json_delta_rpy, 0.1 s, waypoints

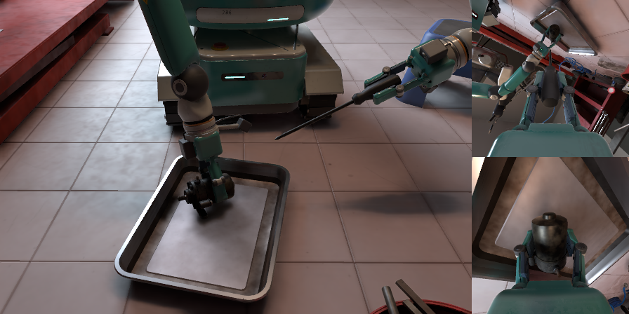R 570 -115 40, 23 16 -96, 90 34 27, 53. L 543 206 245, 8 -90 -43, 89 26 -38, 22. Camera 1184 -122 566, -81 7 -58, 9 100 0

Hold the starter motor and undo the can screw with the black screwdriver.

{"right": {"position": {"x": -9.7, "y": 2.2, "z": -3.5}, "rotation": {"roll": 0.0, "pitch": 0.0, "yaw": 2.9}, "grip": 0.45}, "left": {"position": {"x": -0.2, "y": 0.5, "z": 0.6}, "rotation": {"roll": -0.1, "pitch": 0.0, "yaw": 0.0}, "grip": 0.00}}
